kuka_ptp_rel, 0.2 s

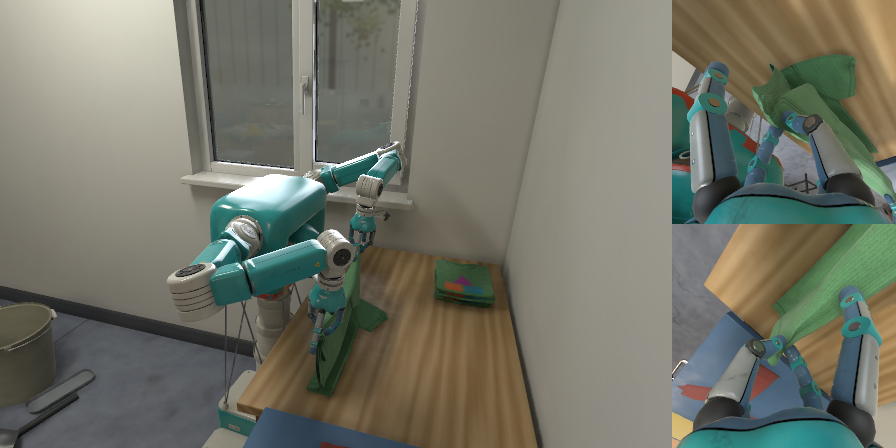R joints 56 91 -35 120 107 -103 42, 347 -390 975, -11 -1 -99, 99 8 -11, 1, tips 0 -6 124, 75 0 122, 0 9 124, -75 0 122. L joints 114 37 -80 111 -61 80 99, 311 22 995, -10 -1 -99, 99 7 -10, 0, tips 0 6 124, 76 0 122, 0 -7 124, -76 0 122. Torso joints 370. Base. Camera 624 -1112 1560, -31 87 -38, 94 34 3

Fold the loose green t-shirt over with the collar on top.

R: PTP_REL {A1 -0.27, A2 0.35, A3 0.10, A4 0.22, A5 0.11, A6 0.23, A7 -0.12}
R: GRIP(0.0)
L: PTP_REL {A1 -0.31, A2 -0.16, A3 -0.09, A4 0.25, A5 -0.05, A6 -0.35, A7 0.23}
L: GRIP(0.0)
